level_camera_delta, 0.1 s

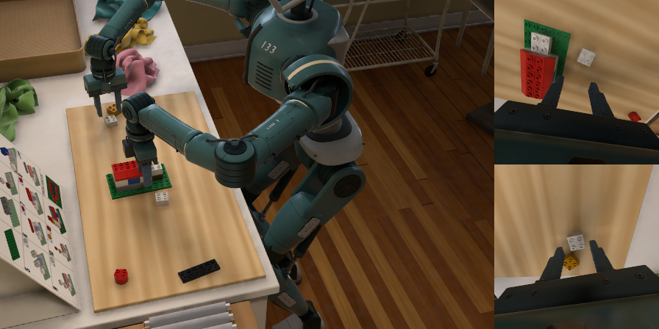R -372 1169 1578, 0 100 0, -89 0 -45, 47. L -227 1129 1254, 0 100 0, 36 0 -93, 46. Base. Camera 2035, 2 66 75, 100 -3 0

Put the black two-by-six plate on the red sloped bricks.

R500500500 L533504446500497499500
